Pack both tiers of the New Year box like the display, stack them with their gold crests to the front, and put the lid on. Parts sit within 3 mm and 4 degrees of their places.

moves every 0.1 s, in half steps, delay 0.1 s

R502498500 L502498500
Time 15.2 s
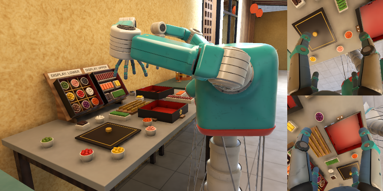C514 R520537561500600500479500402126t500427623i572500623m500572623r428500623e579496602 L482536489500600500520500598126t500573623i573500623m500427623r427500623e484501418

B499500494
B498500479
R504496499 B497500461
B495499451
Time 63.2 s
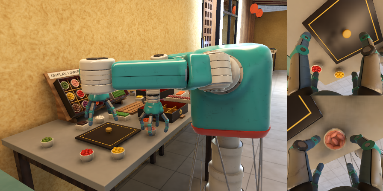C514 R507596466500600499595499468088t500449624i551500623m500551623r449500623e519530536 L450576460500600500537500593126t500573623i573500623m500427623r427500623e468522390

hold
hold
hold
Rt500508500i492500500m500491500r509500500
Rt500503500i495500500m500495500r505500500
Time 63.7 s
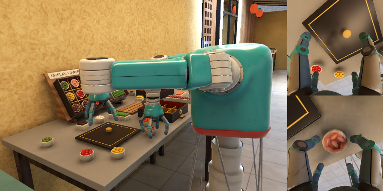C514 R507598466500600500595499468088t500449624i551500623m500551623r449500623e519531536 L450576460500600500537500593126t500573623i573500623m500427623r427500623e468522390

Rt500515498i478500497m500478497r522500497
Rt500503500i495500500m500495500r505500500
Rt500504500i496500500m500496500r504500500
Rt500510498i486500498m500489498r511500498
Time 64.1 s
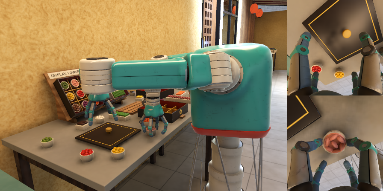C514 R507598466501600500595499468066t500457623i540500623m500537622r464500622e519531536 L450576460500600500537500593126t500573623i573500623m500427623r427500623e468522390

Rt500522494i470500490m500473491r527500491
Rt500525492i464500486m500468487r532500487
R500492498t500518496i473500492m500485495r515500495
R500484498t500512498i482500496m500505504r495500504
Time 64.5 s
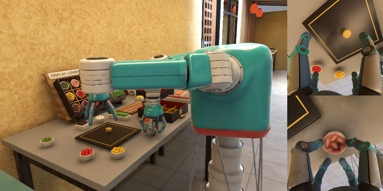C514 R507598466501600500595499468044t500460623i538500622m500517616r483500616e519531536 L450576460500600500537500593126t500573623i573500623m500427623r427500623e468522390

R502468502t500508499i487500498m500517508r483500508
R503448507500504500500t500505500i491500499m500518507r482500507
R502434521500514500500t500504499i494500499m500514503r486500503
R499432543500528500500t500503500i496500500m500510502r490500502
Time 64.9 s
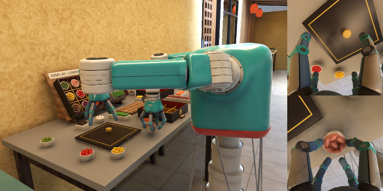C514 R507591466501600499594499467053t500458623i539500623m500525621r476500621e519528537 L450576460500600500537500593126t500573623i573500623m500427623r427500623e468522390

R499444555500536500500t500502500i498500500m500508501r492500501
R501468555500534500500t500502500i499500500m500506501r494500501
R500486551500532502500i497499499e515486546
R498496549500530500500t500506499i493499498m500498499r502500499
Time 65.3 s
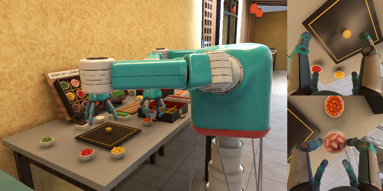C514 R507580477500600499584499446065t500457623i541500623m500535623r465500623e522522548 L450576460500600500537500593126t500573623i573500623m500427623r427500623e468522390

R498498559500538500500t500509499i487499498m500491498r509500498
R498498579502550500500t500512498i484499497m500488497r512500497
R498496591502558500500t500511498i486499497m500491498r509500498
R498496589500556500500t500507499i490499498m500499500r501500500
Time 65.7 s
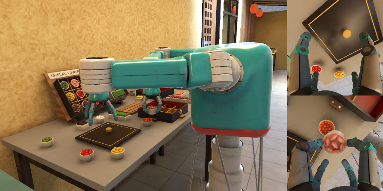C514 R506580491500600500563500423058t500458623i539500623m500530621r471500621e527520560 L450576460500600500537500593126t500573623i573500623m500427623r427500623e468521390

R499496573500546500500t500505499i494499499m500506501r494500501
R500498551500534500500t500503500i496499500m500509502r491500502
R499498547500532500500t500502500i497499500m500508502r492500502
R498496561500538500500t500501500i498499500m500507502r493500502
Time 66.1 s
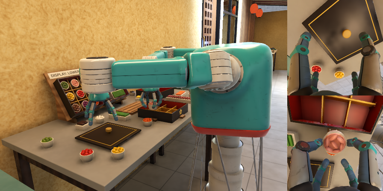C514 R506580508500600499532499405059t500458623i540500623m500531621r470500621e535520573 L450576460500600500537500593126t500573623i573500623m500427623r427500623e468521390

R498496581500550500500t500503499i496499499m500503500r497500500
R497498595500560500500t500506499i492499499m500497499r503500499
R495496603502566500500t500510499i487499498m500491498r509500498
R495496605502566500500t500511499i485499497m500489498r511500498e562486547
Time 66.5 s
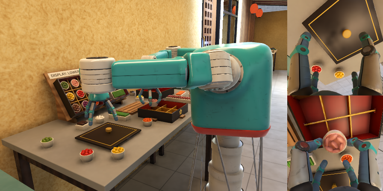C514 R505580525500600499495499400065t500457623i540500623m500536622r465500622e545520584 L450576460500600500537500593126t500573623i573500623m500427623r427500623e468521390

R497502595500560502500t500510498i486498497m500493498r507500498
R498512577500550502500t500506499i491498498m500501500r499500500
R499522553500534500500t500504499i494498499m500506501r494500501
R499526526502516500500t500503500i496498500m500508502r492500502
